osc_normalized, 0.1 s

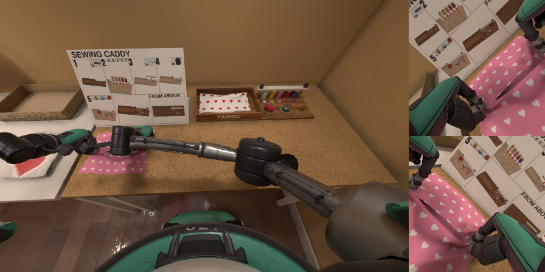R 414 228 815, 0 0 -100, 98 21 0, 0, tips 16 34 124, 22 45 124, 7 45 125, -10 43 56, -22 42 51. L 408 424 815, 2 0 -100, -99 13 -2, 0, tips 17 -31 124, 24 -45 124, 7 -44 124, -10 -41 57, -21 -40 52. Base. Camera 125 -4 1294, 57 -2 -82, -4 -100 0

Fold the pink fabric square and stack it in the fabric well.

[-0.002, -0.002, 0.006, 0.000, 0.000, 0.000, 1.00, 0.000, 0.000, 0.000, 0.000, 0.000, 0.000, 0.000, 0.000, 0.000, 0.000, 0.000, 0.000, 0.000, 0.000, 0.000, -0.002, -0.001, 0.004, 0.000, 0.000, 0.000, 1.00, 0.000, 0.000, 0.000, 0.000, 0.000, 0.000, 0.000, 0.000, 0.000, 0.000, 0.000, 0.000, -0.002, -0.006, -0.004, 0.000, 0.000, 0.000]
